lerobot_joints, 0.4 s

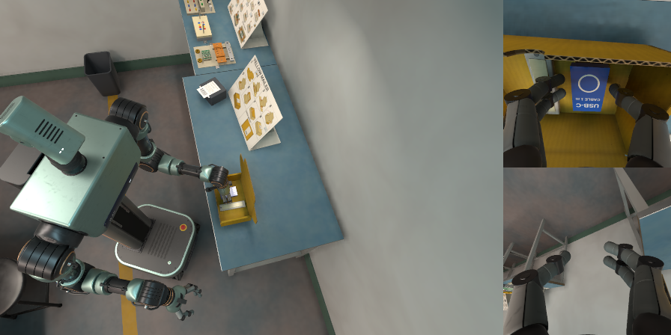R joints -15 8 130 6 -82 -85, 441 -259 949, 53 0 -85, 0 100 -1, 47, tips 0 -33 146, 12 32 147, -12 32 147. L joints -6 -1 107 -5 -93 -61, 410 248 832, 12 7 -99, -49 87 1, 63, tips 0 41 145, 12 -39 146, -12 -39 146. Torso joints 810. Base. Camera 553 -197 2167, -4 42 -91, 96 27 8
{"right_j1.pos": -15.1, "right_j2.pos": 8.4, "right_j3.pos": 129.7, "right_j4.pos": 5.6, "right_j5.pos": -82.2, "right_j6.pos": -84.9, "right_grip.pos": 37, "right_thumb_x.pos": 0.0, "right_thumb_y.pos": -32.7, "right_thumb_z.pos": 145.7, "right_index_x.pos": 11.5, "right_index_y.pos": 31.8, "right_index_z.pos": 146.6, "right_middle_x.pos": -11.5, "right_middle_y.pos": 31.5, "right_middle_z.pos": 146.8, "left_j1.pos": -6.1, "left_j2.pos": -1.3, "left_j3.pos": 106.5, "left_j4.pos": -5.5, "left_j5.pos": -93.5, "left_j6.pos": -61.4, "left_grip.pos": 50, "left_thumb_x.pos": 0.0, "left_thumb_y.pos": 40.7, "left_thumb_z.pos": 145.2, "left_index_x.pos": 11.5, "left_index_y.pos": -39.2, "left_index_z.pos": 146.4, "left_middle_x.pos": -11.5, "left_middle_y.pos": -39.1, "left_middle_z.pos": 146.4, "t1.pos": 809.9, "forward.pos": 0.0, "left.pos": 0.0, "turn_left.pos": 0.0}

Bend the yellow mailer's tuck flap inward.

{"right_j1.pos": -13.4, "right_j2.pos": 8.9, "right_j3.pos": 129.3, "right_j4.pos": 6.9, "right_j5.pos": -84.8, "right_j6.pos": -83.1, "right_grip.pos": 31, "right_thumb_x.pos": 0.0, "right_thumb_y.pos": -28.2, "right_thumb_z.pos": 145.2, "right_index_x.pos": 11.5, "right_index_y.pos": 28.3, "right_index_z.pos": 146.1, "right_middle_x.pos": -11.5, "right_middle_y.pos": 27.6, "right_middle_z.pos": 146.3, "left_j1.pos": -3.6, "left_j2.pos": -1.0, "left_j3.pos": 117.4, "left_j4.pos": -4.7, "left_j5.pos": -106.6, "left_j6.pos": -62.8, "left_grip.pos": 40, "left_thumb_x.pos": 0.0, "left_thumb_y.pos": 32.4, "left_thumb_z.pos": 145.1, "left_index_x.pos": 11.5, "left_index_y.pos": -31.2, "left_index_z.pos": 146.4, "left_middle_x.pos": -11.5, "left_middle_y.pos": -31.1, "left_middle_z.pos": 146.4, "t1.pos": 809.9, "forward.pos": 0.1, "left.pos": -0.1, "turn_left.pos": 0.0}
